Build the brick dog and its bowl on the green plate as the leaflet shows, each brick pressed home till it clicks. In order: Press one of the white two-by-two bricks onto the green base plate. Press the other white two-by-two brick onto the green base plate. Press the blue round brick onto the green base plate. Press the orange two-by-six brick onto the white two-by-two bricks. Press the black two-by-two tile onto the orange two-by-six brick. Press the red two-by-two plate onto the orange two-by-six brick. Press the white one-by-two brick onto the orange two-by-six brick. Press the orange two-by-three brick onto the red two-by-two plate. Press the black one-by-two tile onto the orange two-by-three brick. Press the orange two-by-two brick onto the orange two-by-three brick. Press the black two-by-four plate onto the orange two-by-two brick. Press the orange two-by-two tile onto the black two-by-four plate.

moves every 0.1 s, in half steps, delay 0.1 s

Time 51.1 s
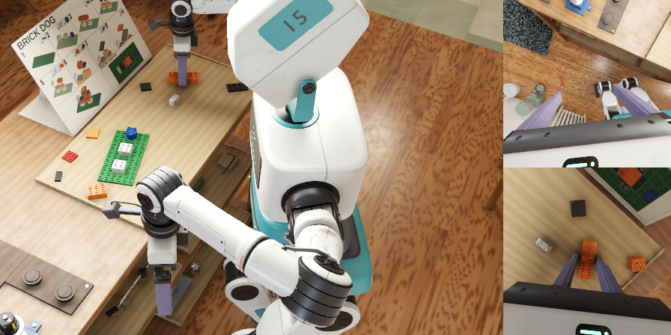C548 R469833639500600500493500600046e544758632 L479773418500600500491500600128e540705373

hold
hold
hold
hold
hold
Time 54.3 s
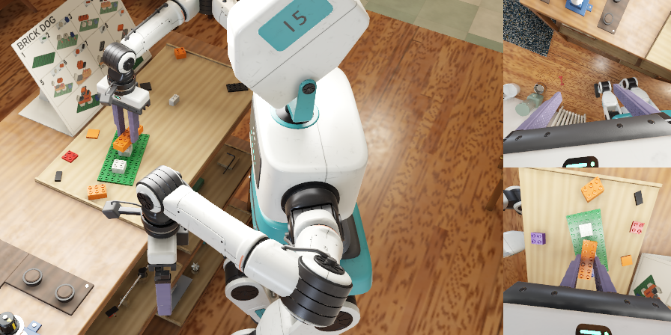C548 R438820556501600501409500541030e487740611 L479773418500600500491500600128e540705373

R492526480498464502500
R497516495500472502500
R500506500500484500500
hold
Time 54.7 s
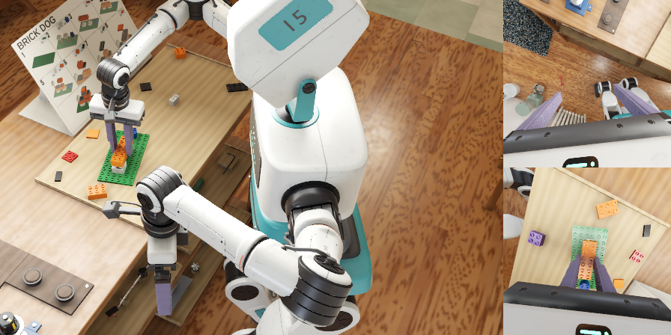C548 R436825550500600500401500514030e482741607 L479773418500600500491500600128e539705373

R500500502500500500500
hold
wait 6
R498500500
hold
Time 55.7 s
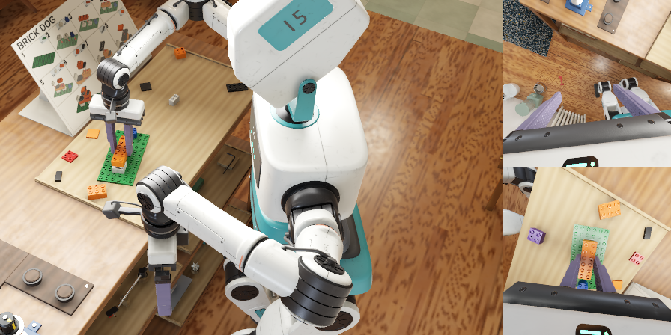C548 R436825550500600500401500512030e482741607 L479773418500600500491500600128e539705373

hold
hold
R500504500
R500508500
R500510500
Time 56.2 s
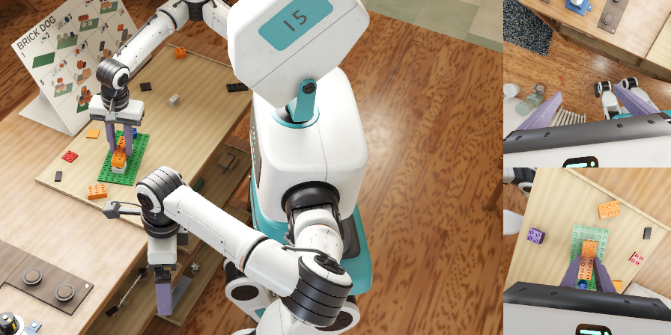C548 R436826550500600500401500512030e482741607 L479773418500600500491500600128e539705373

R500512500
R500516500
R500520500
R500524500
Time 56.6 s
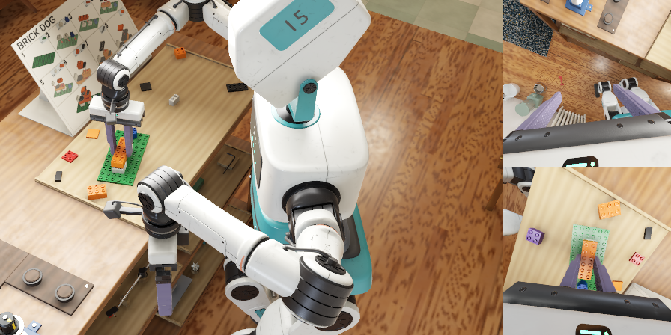C548 R436826550500600500401500512030e481741606 L479773418500600500491500600128e539705373

R500528500
R500526500
hold
hold
R500512500
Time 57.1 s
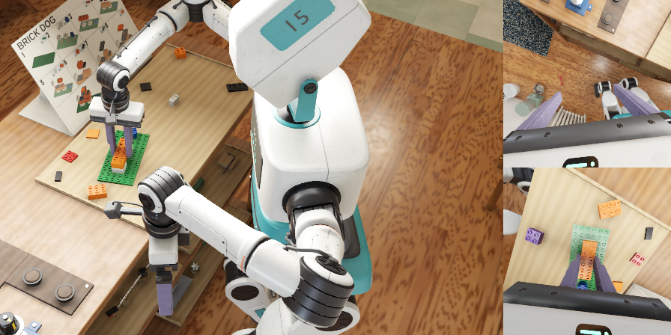C548 R436827550500600500401500512030e481742606 L479773418500600500491500600128e539705373

R500502500500500500516
R500500500
hold
hold
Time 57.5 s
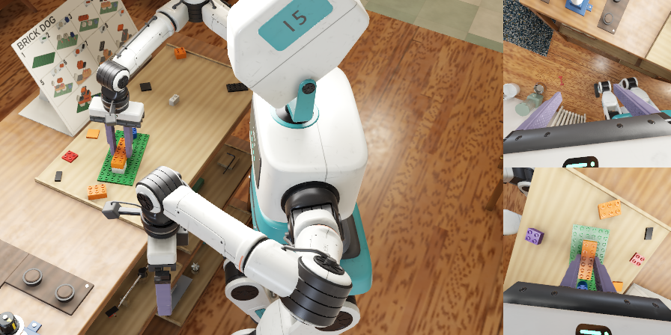C548 R436827550500600500401500512030e481742606 L479773418500600500491500600128e540705373

hold
hold
R500496500
R500476500
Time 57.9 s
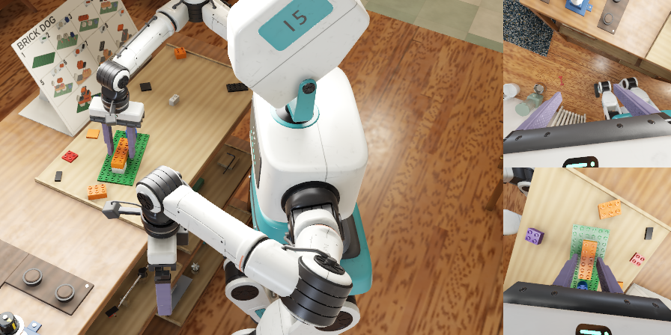C548 R436827550500600500401500512046e481742606 L479773418500600500491500600128e540705373

R500456508
R504454540500496500500e529482526
R507464577500490500500e548492545
R509488606498486500500e562508556
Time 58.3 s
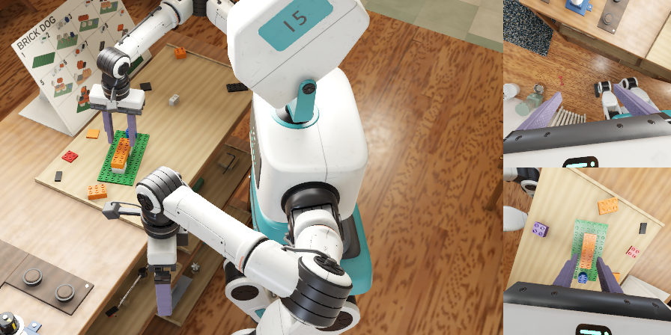C548 R436819556499600500400499510046e484739609 L479774418500600500491500600128e540705373

R509508622500484498500e570516557
R510516629500482498500
R510516629500482500500
R510516629502482500500
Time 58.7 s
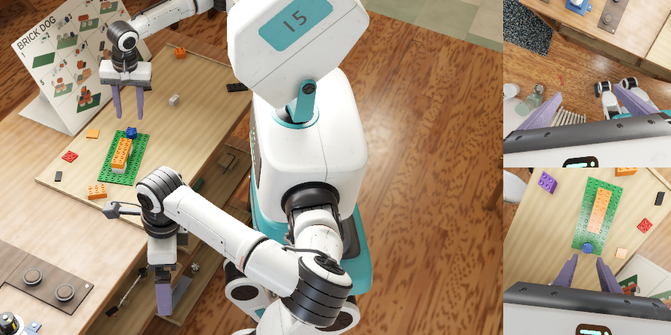C548 R438820582500600499400500497046e499742621 L479773418500600500491500600128e540705373

R510516629502482500500
R508516628502482500500
R509516624502482500500
R508514608502482500500
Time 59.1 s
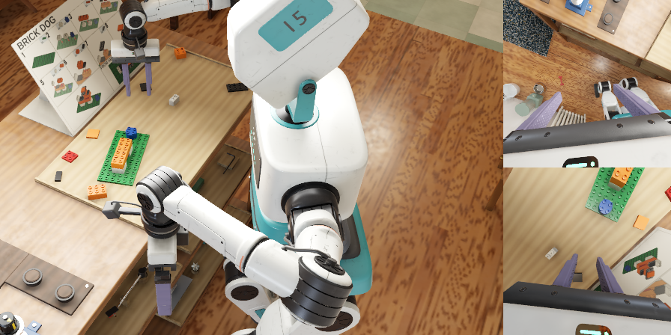C548 R441823610500600499401500484046e512747628 L479773418500600500491500600128e540705373

R507510585502484500500
R504506558502486500500
R503504535502488500500
R501502516
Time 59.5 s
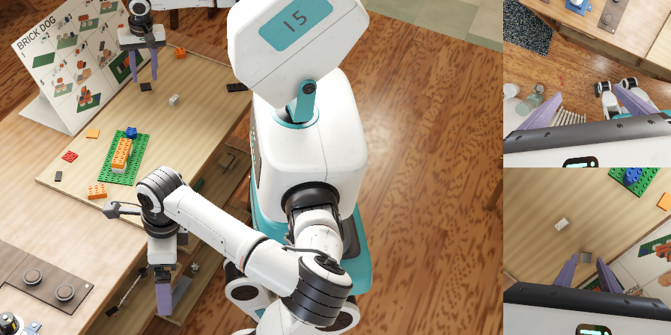C548 R442825627500600499404500473046e517749629 L479773418500600500491500600128e540705373

R499500504
hold
hold
hold
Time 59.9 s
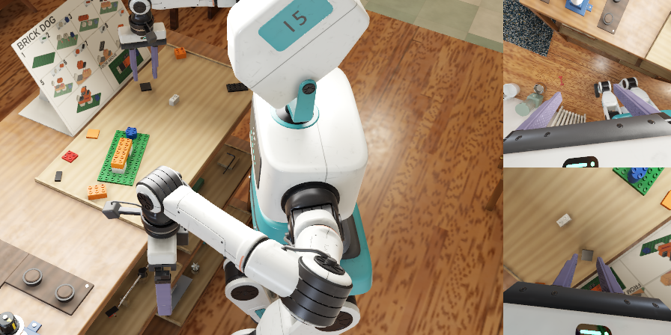C548 R442825628500600500404500471046e517750629 L479773418500600500491500600128e540705373

hold
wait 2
R500516500
R500532500
R500542502e493500496
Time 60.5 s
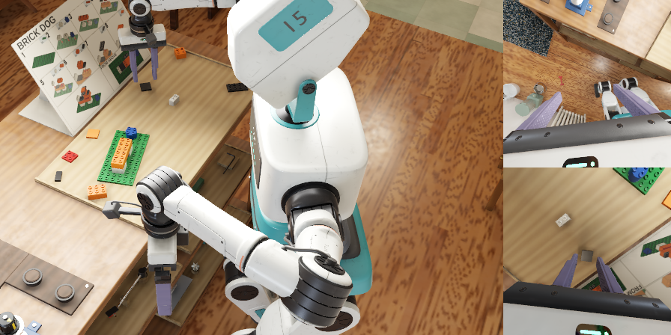C548 R442829628500600500404500471046e516750629 L479773418500600500491500600128e540705373

R500540502e493498496
R500528500e495500497
R500514500e498500498
hold
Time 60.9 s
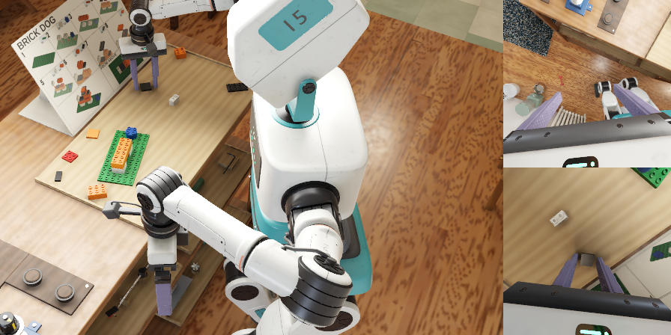C548 R442835628500600500404500471046e515750629 L479774418500600500491500600128e540705373

R500500500
hold
R500500500500500500460
R500500500500500500460
R500500500500500500460
hold
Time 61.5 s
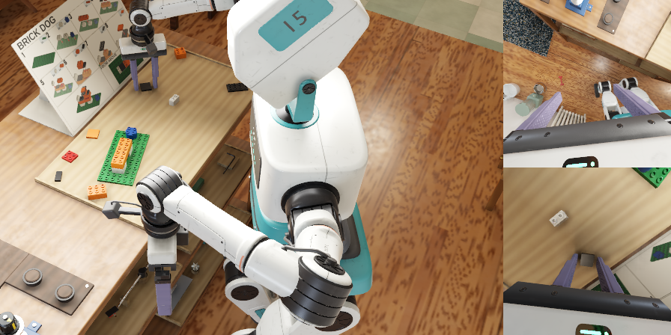C548 R442835628500600500404500471046e515750629 L479773418500600500491500600128e540705373

R500500500500500500460
R500500500500500500490
R500500500500500500490
R500500500500500500490
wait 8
R500478498
R499456487
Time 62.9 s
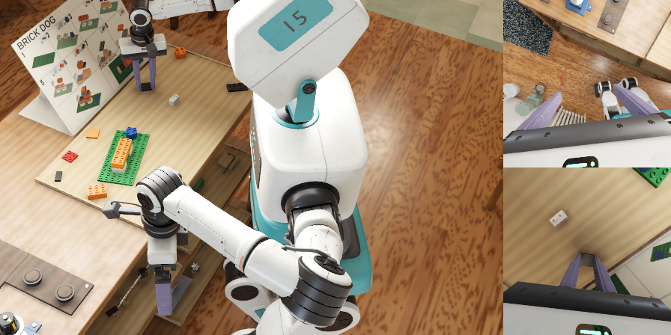C548 R442835628500600500404500471031e515750629 L479773418500600500491500600128e540705373

R497450456500504500500
R494458421500508498500
R493470394500512498500
R490480381498514500500
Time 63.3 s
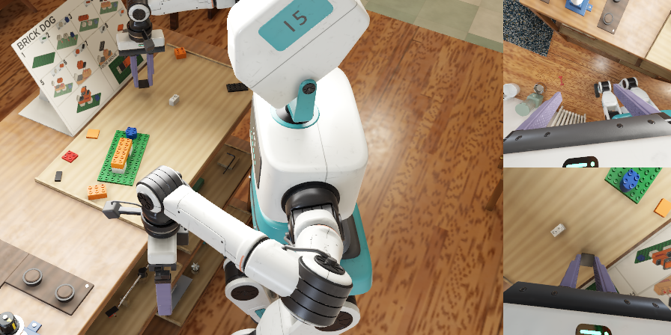C548 R441826619500600501403500474031e515748629 L479773418500600500491500600128e540705373

R491486378498514500500
R491486376498514500500e446476475
R491486376498516500500
R489484375498516500500
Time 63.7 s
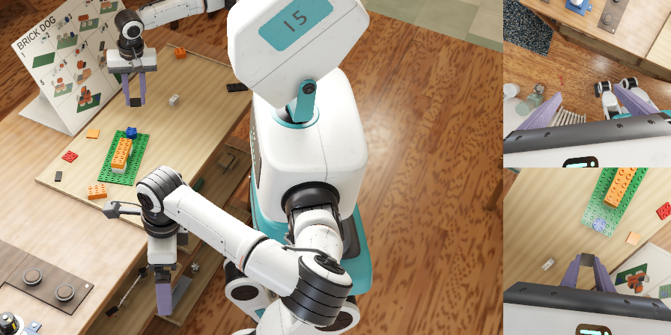C548 R439821589500600501401500486031e503743623 L479773418500600500491500600128e539705373

R491486376498516500500
R491486376498516500500e431476447
R492488380498514500500e433478441
R490490390498514500500e439482440
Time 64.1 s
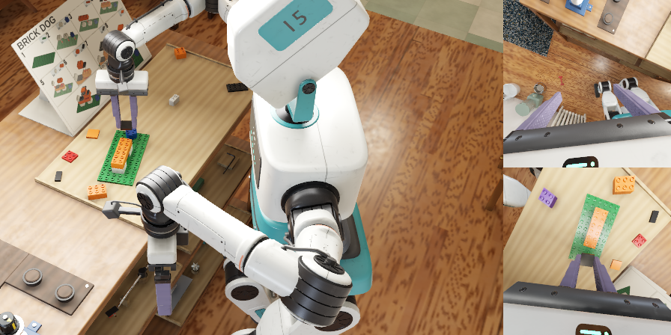C548 R437819565500600500400500496031e491740615 L479773418500600500491500600128e539705373

R493508417498516500500e455490452
R496524448500516502500e470502467
R499526475498512502500
R499516494498508500500
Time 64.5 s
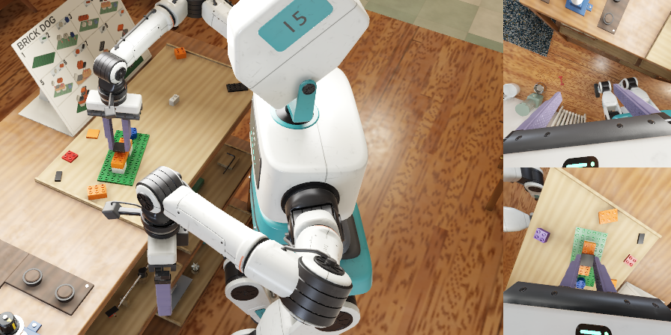C548 R435821546500600501400500509031e480739604 L479773418500600500491500600128e540705373

hold
R500502502500502500500
hold
hold
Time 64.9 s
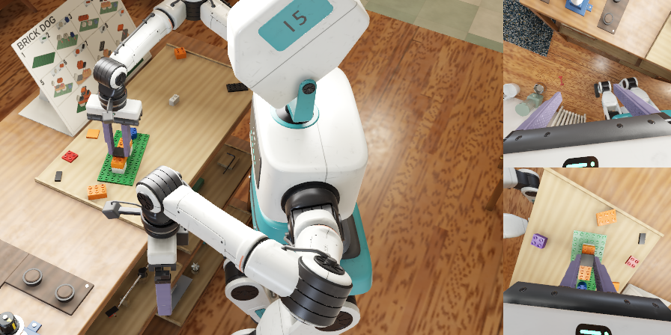C548 R435822546500600500401500512031e480739604 L479773418500600500491500600128e540705373

R500500500
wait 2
R500504500
R500508500
R500512500
R500514500
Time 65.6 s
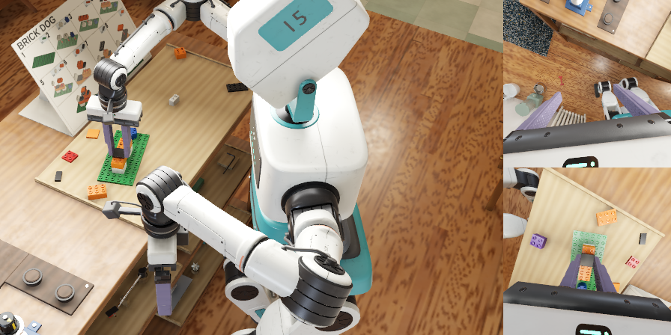C548 R435823546500600500401500512031e480739604 L479773418500600500491500600128e539705373

R500518500
R500522500
hold
hold
hold
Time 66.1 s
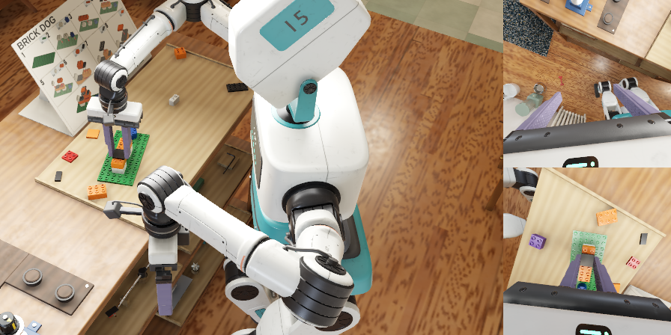C548 R435824546500600500401500512031e480740604 L479773418500600500491500600128e539705373

R500508500
R500502500500500500515
R500500500
hold
hold
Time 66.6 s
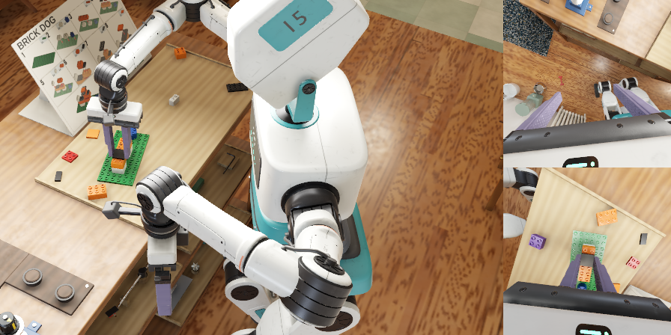C548 R435824546500600500401500512034e480740604 L479773418500600500491500600128e540705373

R500498500
R500486500
R496472501500504500500
R479468504500524500500
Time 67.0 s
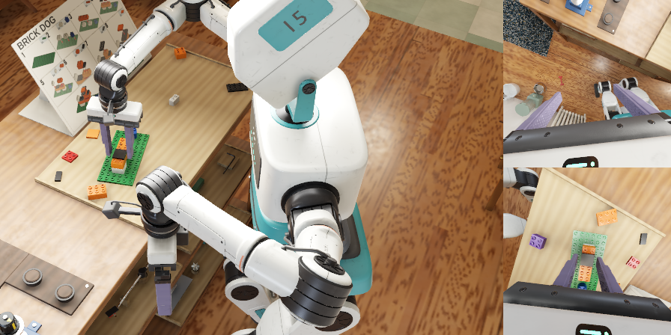C548 R435823546500600500401500512046e480740604 L479773418500600500491500600128e540705373

R460474506500550500500e491482484
R443492509500574500500
R431508508500592500500
R429520510500598500500
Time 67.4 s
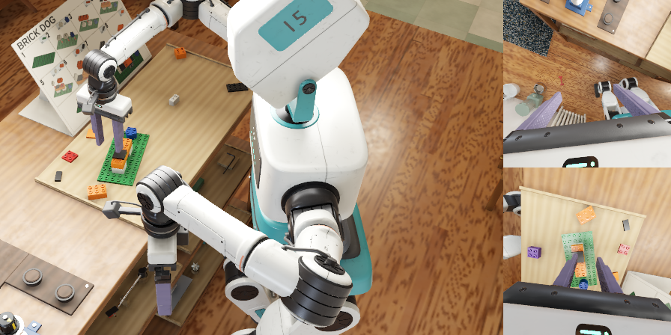C548 R427818547500600500411500545046e478737601 L479773418500600500491500600128e540705373

R428522512500598500500e472510459
R428522512500600500500e472510455
R431520510502600502500e473514454
R441518508502598502500e476512456
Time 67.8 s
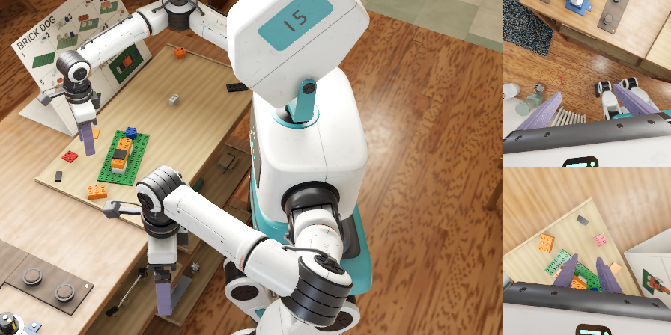C548 R412822550501600500465501594046e471740592 L479773418500600500491500600128e540705373

R451514508500596502500
R466508505500582502500
R479506502500564502500
R492502500500536502500
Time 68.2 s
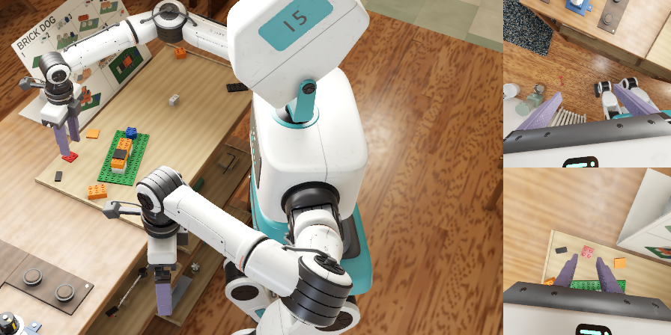C548 R401825551501600500534500594046e467743584 L479773418500600500491500600128e540705373

R498500502
hold
hold
hold
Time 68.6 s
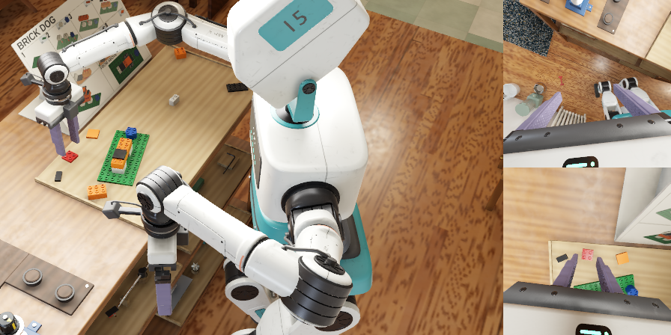C548 R400825552500600500548501587046e467743583 L479773418500600500491500600128e540705373

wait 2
R498516500
R498532502
R500542502
R500540500
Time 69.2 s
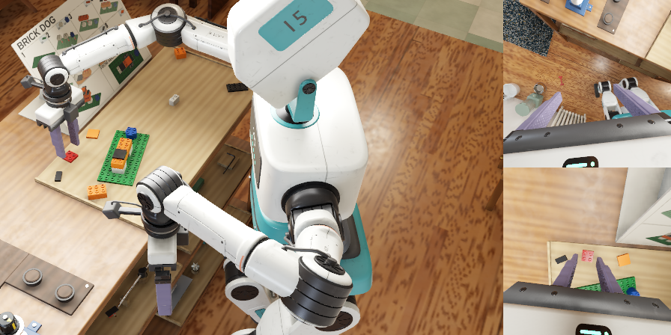C548 R400829552500600500548501588046e466745583 L479773418500600500491500600128e540705373

R500528498
R500514500
hold
R500502500
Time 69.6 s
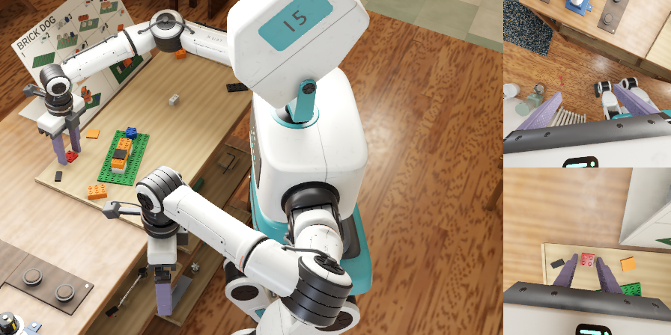C548 R400835552500600500548500588046e466748582 L479773418500600500491500600128e540705373

R500500500500500498460
R500500500500500498460
R500500498500500500460
R500500498500500500469
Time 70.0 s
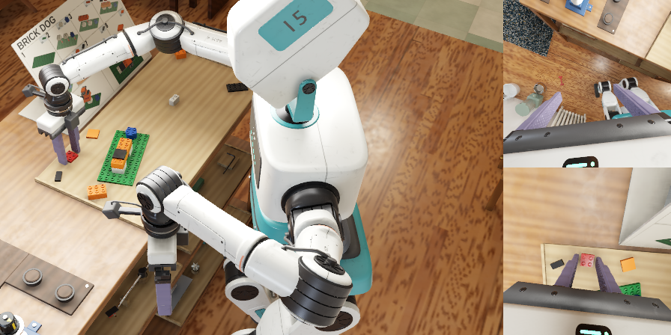C548 R400835552500600500548500588031e466749581 L479773418500600500491500600128e540705373

R500500500e499492496
hold
hold
hold
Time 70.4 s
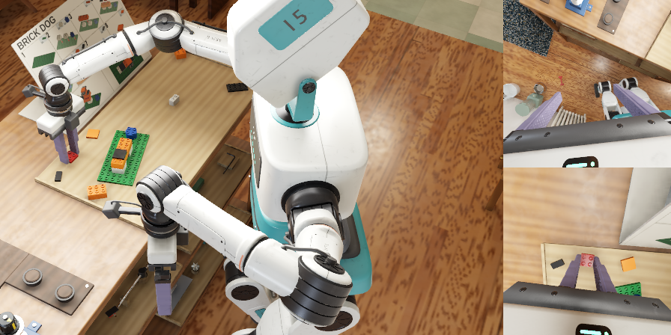C548 R400835552500600500548500588031e466748581 L479773418500600500491500600128e539705373

hold
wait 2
R502480500
R510458502502502500500
R537444508502518500500
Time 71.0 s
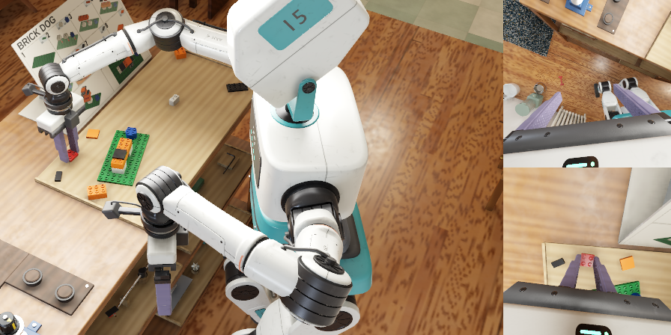C548 R400832552500600500548500588031e466747582 L479773418500600500491500600128e539705373

R569446512500538500500
R592454517498556500500e551450580
R607464518498570498500e559454578
R610470519498576498500
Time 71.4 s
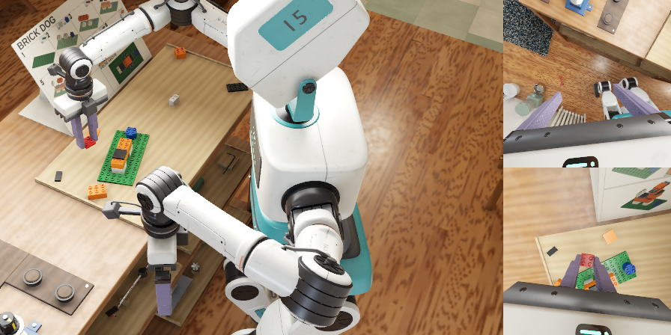C548 R419821555499600500578501562031e477735599 L479773418500600500491500600128e540705373

R605478518500576498500
R579502514499576496500
R549522508499574496500
R524524503500562498500e505500505
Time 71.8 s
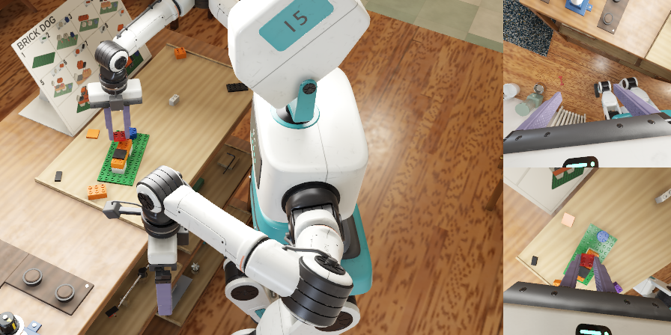C548 R435819558499600500598501517031e486733609 L479773418500600500491500600128e540705373

R508516502500548500500e498498498
R500506500500528500500
hold
hold
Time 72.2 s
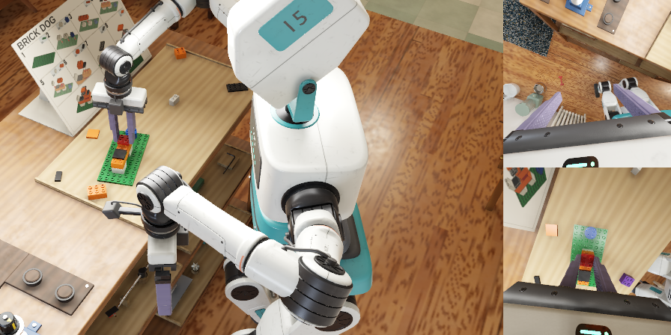C548 R437822558500600500599500488031e486733609 L479773418500600500491500600128e540705373

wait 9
R500504500
R500506500
R500506502
R500504502
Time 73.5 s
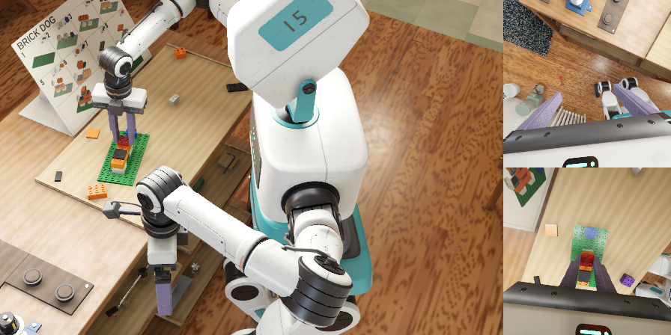C548 R437823558500600500599500488031e486733609 L479773418500600500491500600128e540705373

R500508502
R500514502
R500518502
R500522500
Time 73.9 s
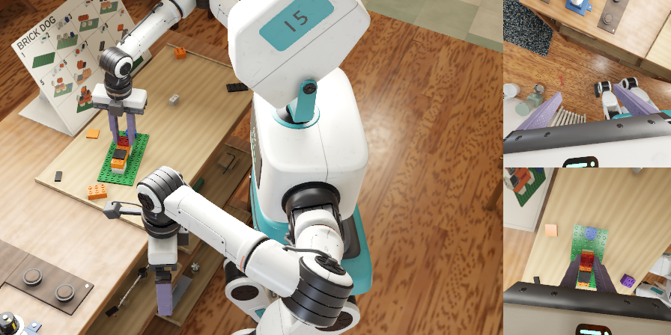C548 R437824558500600500599500488031e486733609 L479773418500600500491500600128e540705373

hold
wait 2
R500510500
R500502500500500500515
R500500500
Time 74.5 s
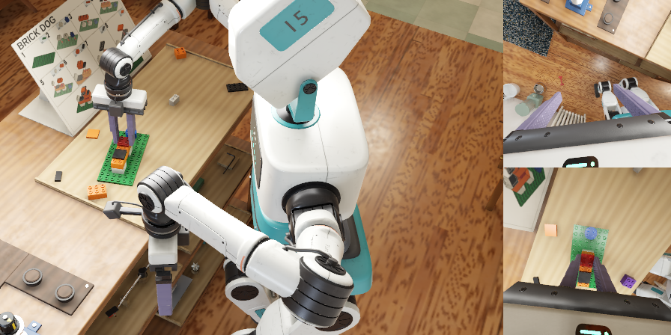C548 R436824558500600500599500488031e486734609 L479773418500600500491500600128e540705373

hold
hold
R502496500
R502478502
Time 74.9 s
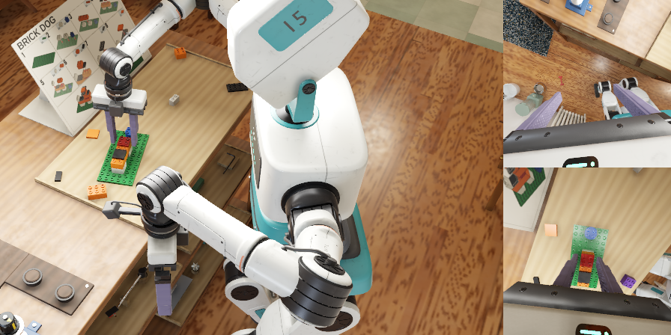C548 R436824558500600500599500488046e486734609 L479773418500600500491500600128e540705373

R504460511500498500500
R521464539500486500500
R536480571500470500500
R548500594500454498500
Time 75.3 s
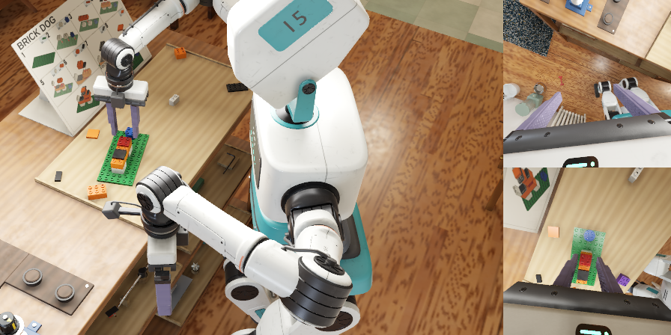C548 R440817564499600500600501495046e495734617 L479773418500600500491500600128e540705373

R554516605500444498500
R555522607500442498500
R555522607500440498500
R555522609502440500500
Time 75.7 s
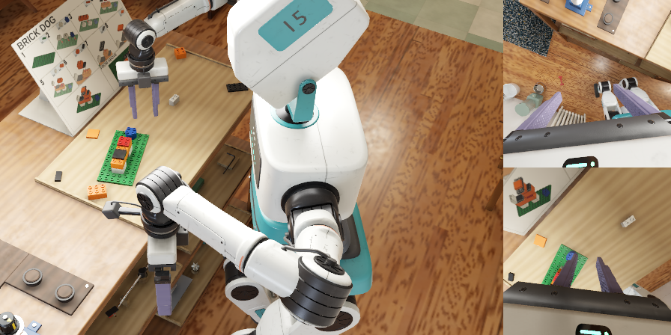C548 R451820586500600499593500536046e516745629 L479773418500600500491500600128e540705373

R553522607502440500500
R546520591502440498500
R536516573502442498500
R524510550502450498500
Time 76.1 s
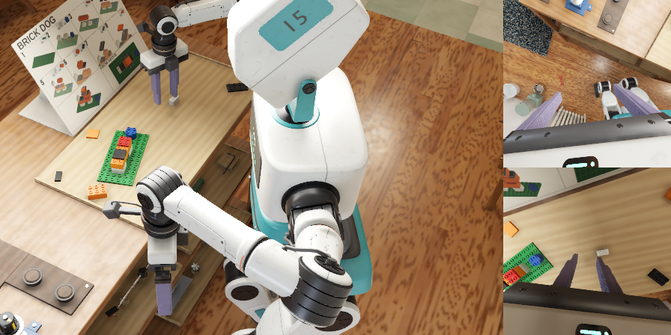C548 R461824605499600499572501569046e532754632 L479773418500600500491500600128e540705373

R514506530502462498500
R507502514502478498500
hold
R500500502
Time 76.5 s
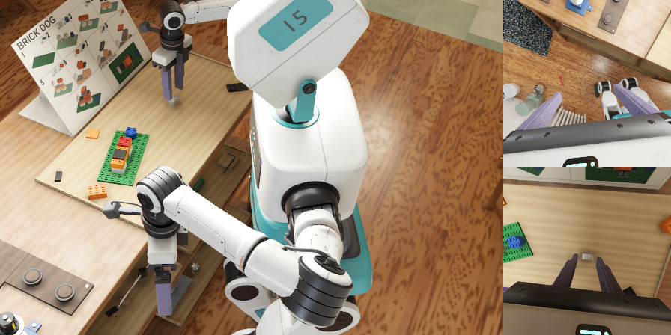C548 R465825612500600500549500587046e537757632 L479773418500600500491500600128e540705373

hold
hold
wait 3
R500514500
R500526498
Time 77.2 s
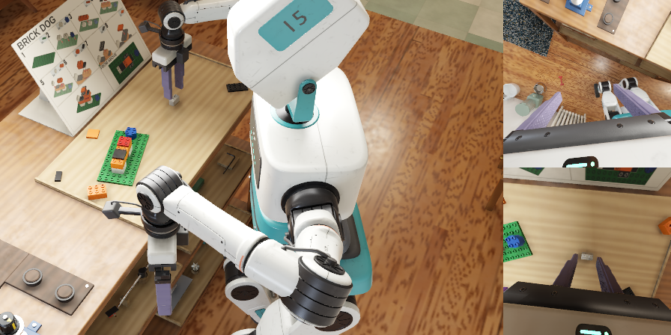C548 R465825613500600500549500587046e537757632 L479773418500600500491500600128e540705373

R502534500
R502534500
R500524500500500502500
R500510500
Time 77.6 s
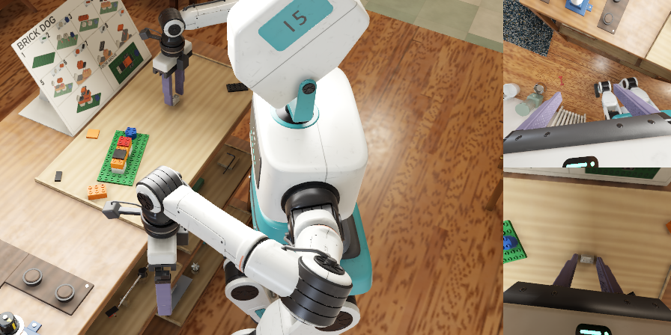C548 R465832613501600500549500587046e537757632 L479773418500600500491500600128e540705373

R500504500
hold
R500500500
R500498500500500500460
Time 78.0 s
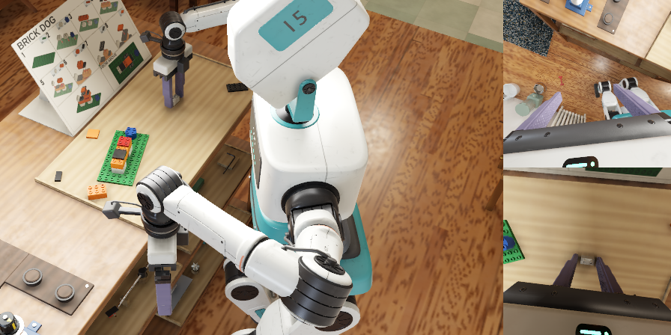C548 R465834613500600500549500587046e537757632 L479773418500600500491500600128e540705373

R500500500500500500460
R500500500500500500460
hold
R500500500500500500463
hold
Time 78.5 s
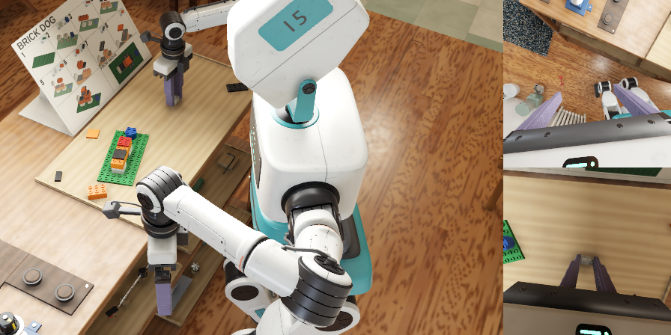C548 R465834613500600500549500587030e537757632 L479773418500600500491500600128e540705373

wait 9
R500476500
R497452495500502500500
R488440471500510500500
R475442442500522498500
